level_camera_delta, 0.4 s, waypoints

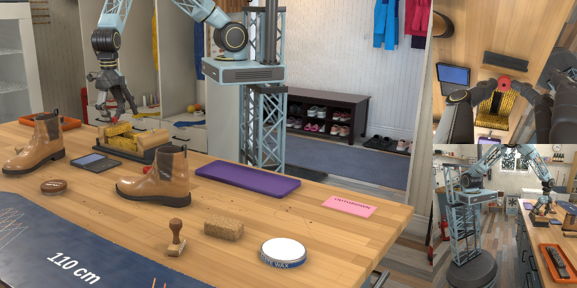R -393 405 1624, 1 100 0, 45 0 89, 25, tips 0 -27 175, 30 95 176, 0 21 177, -30 98 175. Base. Camera 530, 0 31 95, 100 1 0

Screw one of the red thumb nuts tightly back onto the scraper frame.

R500504499500500500485t500514495i500500500m500480492r500496501 B500500500
